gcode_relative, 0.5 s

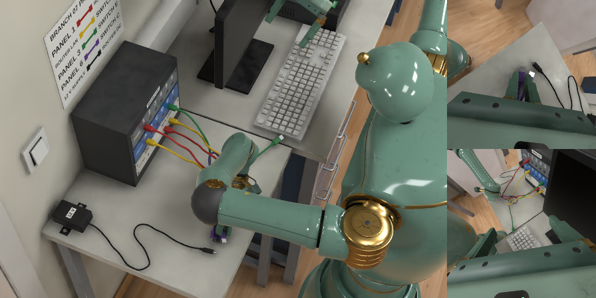R 418 -277 307, 30 67 -67, 91 -41 0, 110. L 394 172 21, -9 68 -72, 77 51 38, 13. Base. Camera 72 947 1526, 23 -54 -81, -92 -40 1

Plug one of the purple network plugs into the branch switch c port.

T2 G91 G1 X-6.8 Y-9.5 Z32.5 A-0.1 B0.6 C-2.0 S0.0
